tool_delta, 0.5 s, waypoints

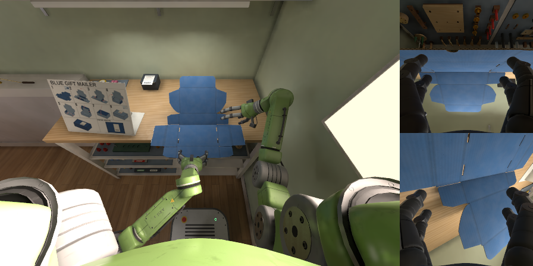R 177 553 489, -57 77 28, -82 -54 -20, 122, tips 18 -69 146, 18 70 147, -18 69 147, -18 -69 147. L -35 634 300, 1 66 75, -100 -1 2, 122, tips 18 70 147, 18 -67 147, -18 -67 147, -18 66 147. Base. Head 0 55. Camera 1537, 0 82 57, 100 0 0

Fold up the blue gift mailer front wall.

R506507528532518505501t500498500i500500500m500500500r500500500 L519494489498489497464t500484500i500523500m500523500r500478500 B500500500
